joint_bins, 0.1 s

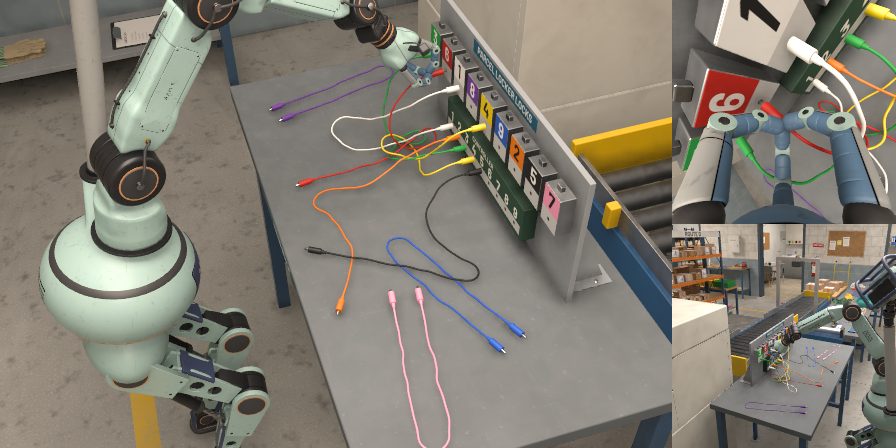R joints -16 20 92 -36 24 -137, 639 125 1031, 64 -3 -76, -77 -2 -64, 0, tips 0 -8 131, 8 2 134, -8 2 134. Torso joints 218. Base. Camera 71 -1322 2088, 16 70 -70, 96 -28 -6

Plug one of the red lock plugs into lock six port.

129 130 126 127 126 129 0 128 129 127 127 128 127 129 127 127 128 128 128 128
